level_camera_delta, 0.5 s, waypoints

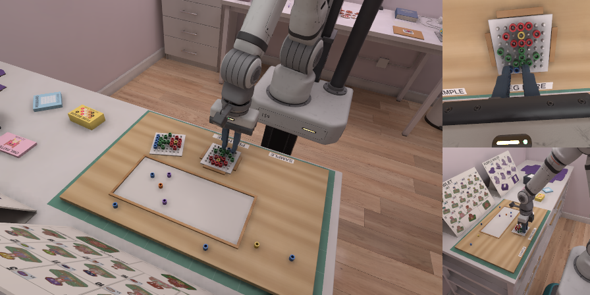R 64 487 522, 0 100 0, -93 0 37, 18. Camera 528, 6 69 72, 100 -8 0

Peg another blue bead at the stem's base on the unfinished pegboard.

R342487416
